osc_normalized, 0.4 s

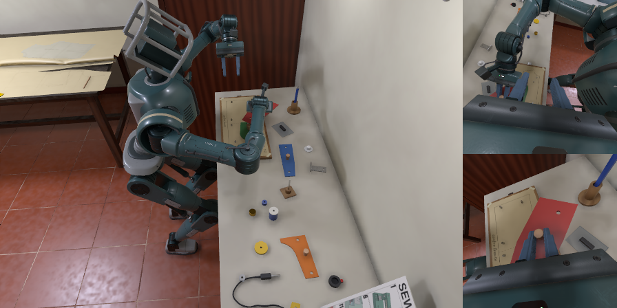R 437 93 111, 10 72 -68, 99 -14 -1, 17. L 314 70 325, -2 -73 -68, -100 4 -1, 44. Base. Camera 277 -1022 979, 1 69 -72, 100 -6 -5

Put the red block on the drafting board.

[-0.141, 0.312, -0.048, 0.003, -0.009, 0.437, 0.99, 0.000, 0.000, 0.000, 0.000, 0.000, 0.000, 0.20, 0.000, 0.000, 0.000]
